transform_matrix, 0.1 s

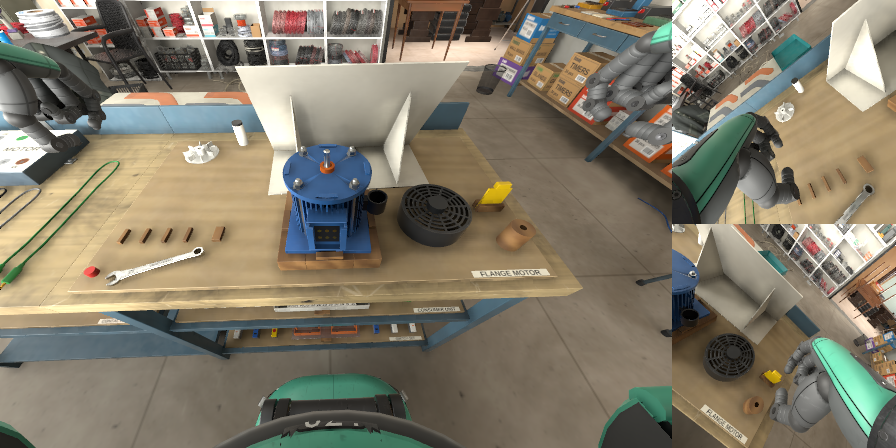R 380 -330 276, 1 0 -100, 99 17 1, 12, tips 17 28 106, 17 66 108, 6 43 74, -10 40 66, -21 39 60. L 452 339 234, 0 -4 -100, -100 -2 0, 18, tips 17 -24 107, 17 -70 108, 7 -43 74, -10 -41 66, -21 -39 59. Base. Head -2 43. Camera 144 -3 410, 62 -2 -78, -3 -100 0
right matrix: -0.172 0.985 0.008 0.380 0.985 0.172 0.001 -0.330 -0.001 0.008 -1.000 0.276; gripper: 0.012; thumb: 0.017 0.028 0.106; index: 0.017 0.066 0.108; middle: 0.006 0.043 0.074; ring: -0.010 0.040 0.066; little: -0.021 0.039 0.060
left matrix: 0.018 -1.000 -0.003 0.452 -0.999 -0.018 -0.041 0.339 0.040 0.003 -0.999 0.234; gripper: 0.018; thumb: 0.017 -0.024 0.107; index: 0.017 -0.070 0.108; middle: 0.007 -0.043 0.074; ring: -0.010 -0.041 0.066; little: -0.021 -0.039 0.059
base: 0.000 0.000 0.000
head: -0.034 0.749

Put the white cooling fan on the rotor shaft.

right matrix: -0.172 0.985 0.008 0.381 0.985 0.172 0.001 -0.329 0.000 0.008 -1.000 0.276; index: 0.018 0.066 0.108; ring: -0.010 0.040 0.065
left matrix: 0.139 -0.990 0.021 0.500 -0.988 -0.140 -0.057 0.346 0.059 -0.012 -0.998 0.209; index: 0.016 -0.070 0.108; ring: -0.010 -0.041 0.065; little: -0.022 -0.039 0.059
